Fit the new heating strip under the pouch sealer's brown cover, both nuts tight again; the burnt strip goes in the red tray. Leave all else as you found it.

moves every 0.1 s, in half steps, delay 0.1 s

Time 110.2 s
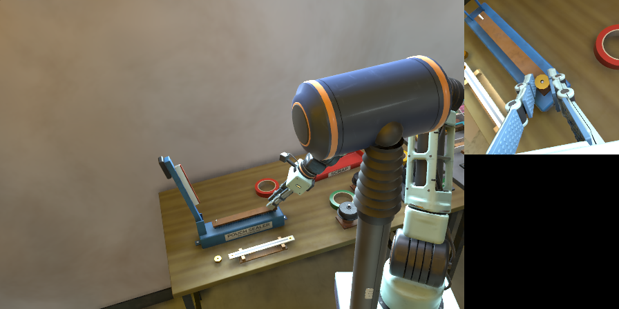C534 R507714485437577511518500598022e602603435

R498498501500432500500e506554557
R498498501500428502500
R498498501500428502500
R498498501499430504500
R498498501499434504500
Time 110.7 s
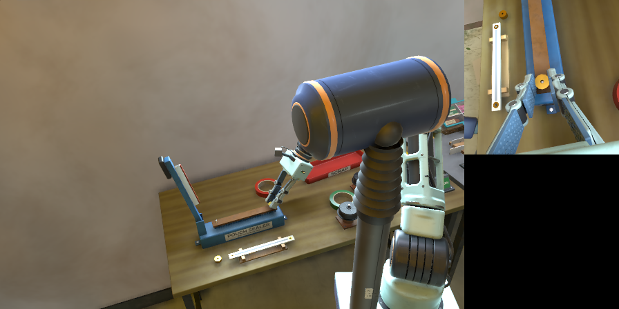C534 R506714486444577470453501588021e597620452

R500498500500446502500
R500498500500464502500
R500498498500478502500
hold
hold
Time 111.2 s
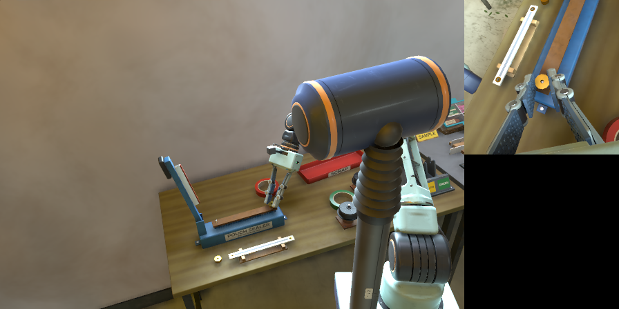C534 R506714486458577451424501565021e589628459

R502498499500500500510
R502498499500500500508
hold
hold
R498500500
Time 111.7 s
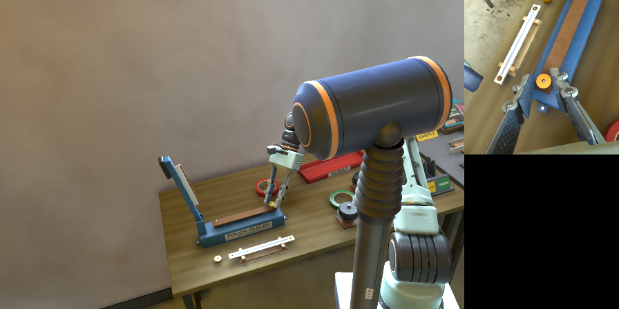C534 R507714486459577451424501565030e589628459

R503500497
R504500493
R496500484500502500500
R484500475500502500500
R479500486
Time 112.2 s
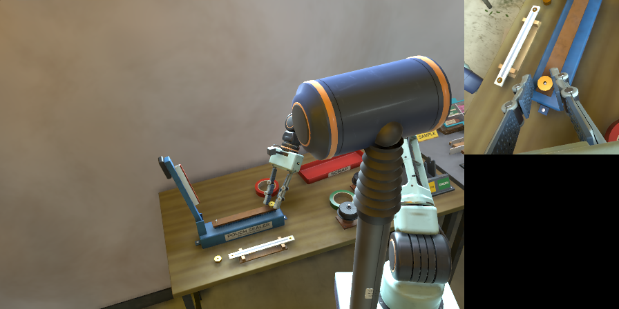C534 R506714485458577452425500566030e590627458

R481500503
R497500522500502500500
R516500527
R525498533500504500500
R521500530
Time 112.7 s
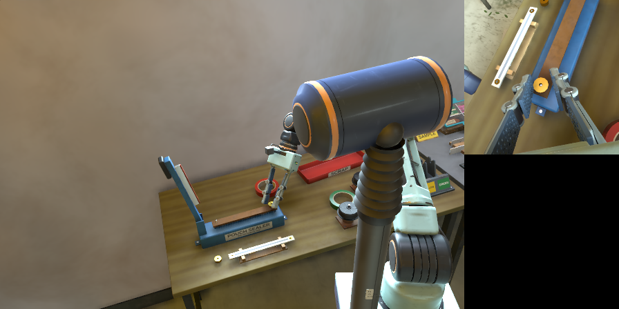C534 R505714487458577451425501566030e588628459

R520500511e521504499
R519500490502502500500e527492492
R503498478e515484489
R484498473500502500500
R475500469
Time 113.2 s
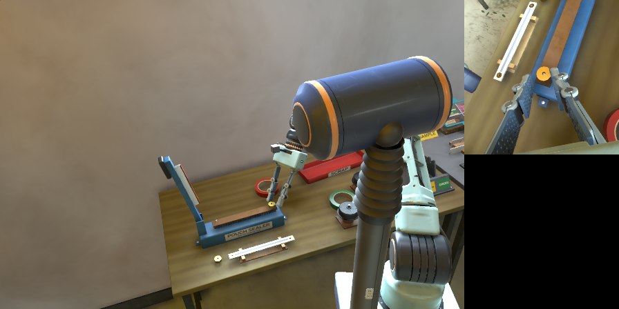C534 R509714487456577453427500568030e592628458

R475502469
R477500484498500500500
R482500506
R499500522
R515500524500502500500
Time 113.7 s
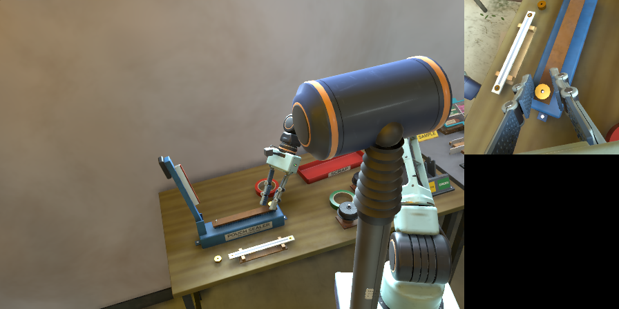C534 R503714484456577453427500569030e590626458

R525500531
R525500531
R523500514
R519500490500502500500
R501498478
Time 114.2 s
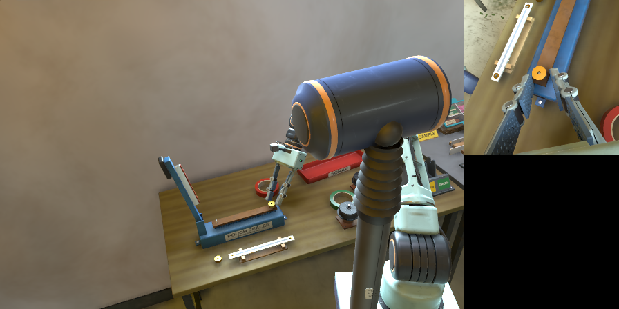C534 R509714488455576454428501570030e593627458

R484500475500502500500
R474502471500502500500
R474502471
R477500486
R482500506498500500500
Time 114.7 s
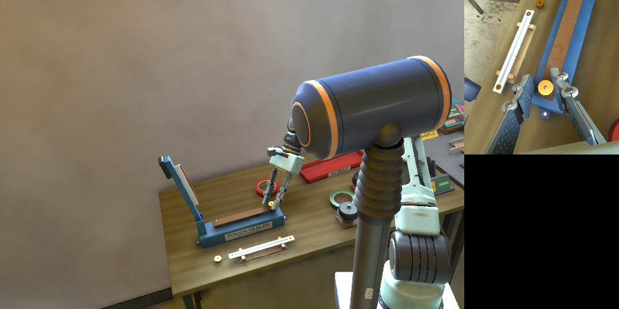C534 R504714483454577455430500571030e592624456

R500500523
R518500525500502500500
R524500529
R524500529e516512504
R522500512500502500500
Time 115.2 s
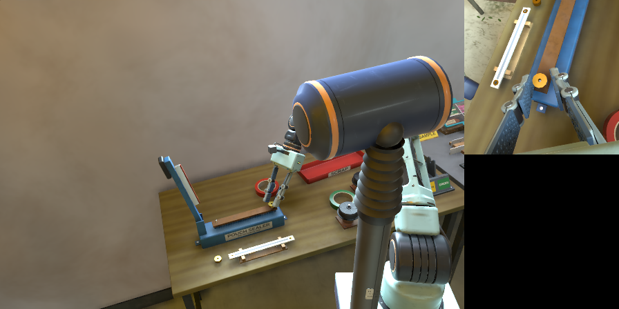C534 R507714488454577455430501572030e591626457

R518500492
R501498478500502500500
R484500473
R474500471500502500500
R474500471
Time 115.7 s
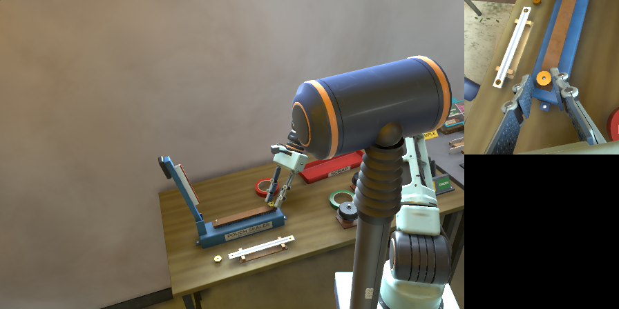C534 R507713486453577457432500574030e594625456

R479500486
R482502506498500500500
R499502522
R516500525
R528498530502502500500
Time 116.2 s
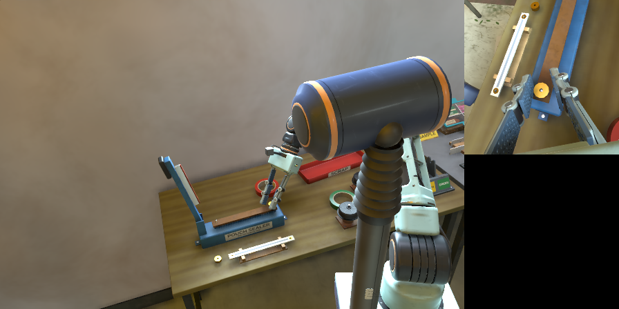C534 R505714486453576456432501574030e591625457

R528500528502504500500
R524500510
R517500490
R500498477500502500500
R482498475
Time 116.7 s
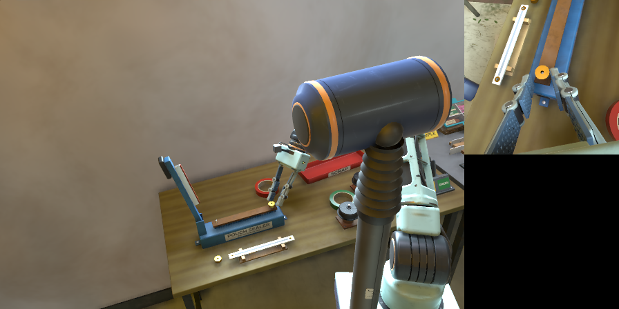C534 R510714488452577457434500575030e595625456

R474500473
R472502472500500500500e494496499
R476502488e493504504
R484500508
R501500521498502500500
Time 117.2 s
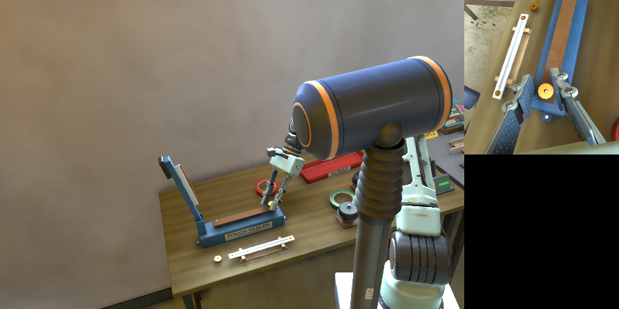C534 R503713484451577458435500576030e593623455

R519500523
R528500528
R529502526502502500500
R526500511
R518500492
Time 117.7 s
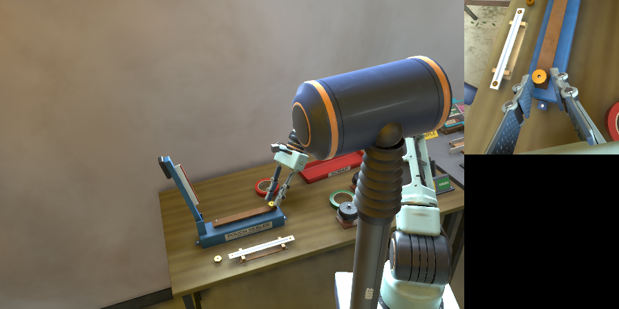C534 R509713489451576459436500577030e594625456

R497500479500502500500
R481500477
R472500472
R472502472498500500500
R476502488
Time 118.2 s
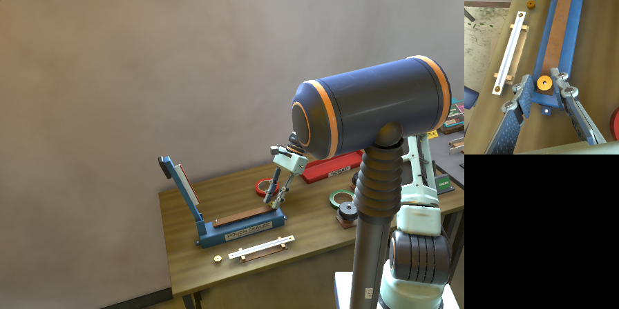C534 R506713485450577460438500578030e595622454

R484500508500502500500
R500500523
R519500521
R529500526500502500500e516510504
R527500525e516510504
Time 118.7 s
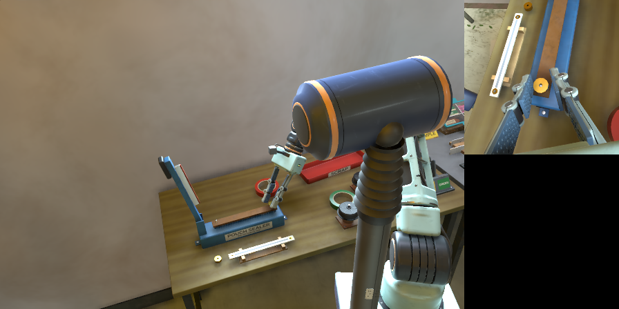C534 R506713487449576460438501579030e594623455

R516500518e510506502
hold
hold
hold
R509500490
R513500481500502500500
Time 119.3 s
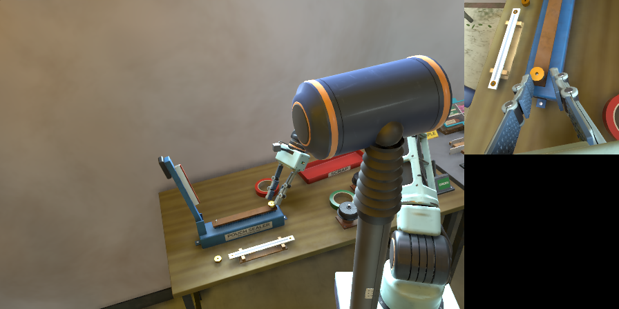C534 R508713490449576461439500579030e596624456

R500498477
R479500476500502500500
R469500474
R471500476498500500500
R475500492498500500500
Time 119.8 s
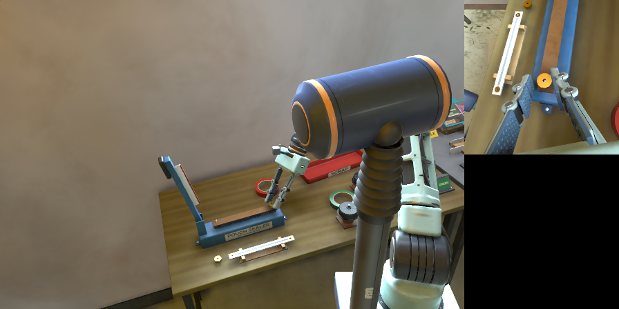C534 R506713484448577462441499580030e595620453

R483500510
R503500519500502500500
R521500516
R521500507500502500500
R511500499
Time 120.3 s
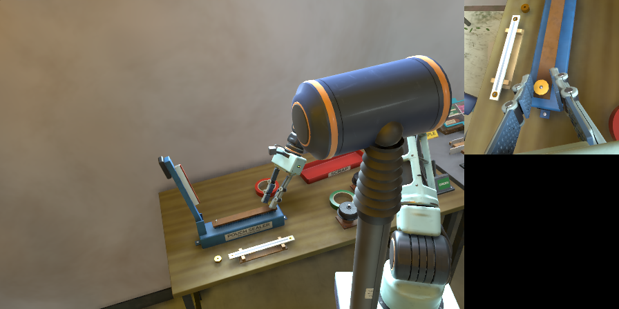C534 R505713486448577462441500581030e595621454

hold
hold
hold
R500500500500500500483
hold
hold
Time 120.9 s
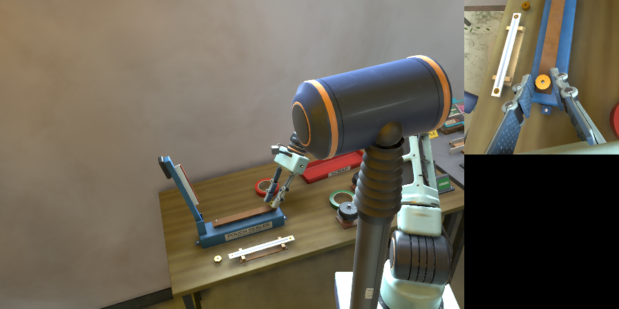C534 R506713486448577462442500581026e596621454

hold
hold
hold
hold
hold
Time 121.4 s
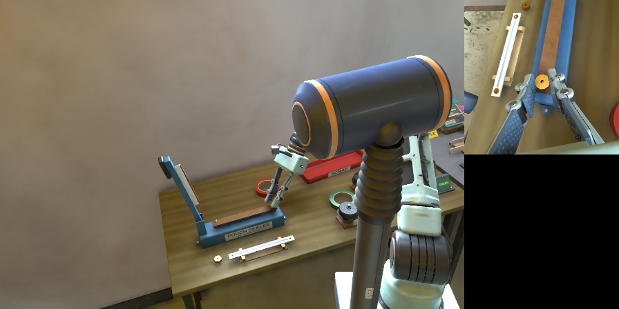C534 R506713486448577462442500581021e596621454

R500500500500498500500
R500500500500492500500
R498498501500482500500
R498496501500472500500
R498496501500470500500
R500496500500478500500e481526518
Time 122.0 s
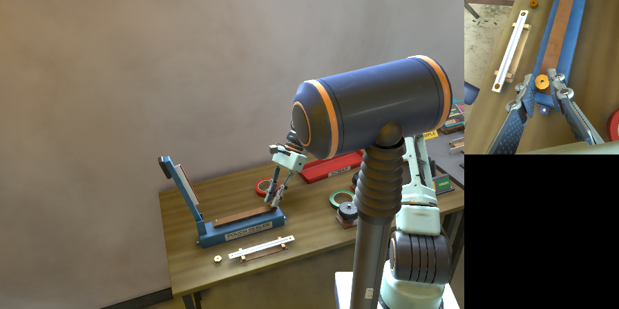C534 R506713486453577456432500573021e592624456

R500498500500488500500
R500498500500496500500
hold
hold
hold
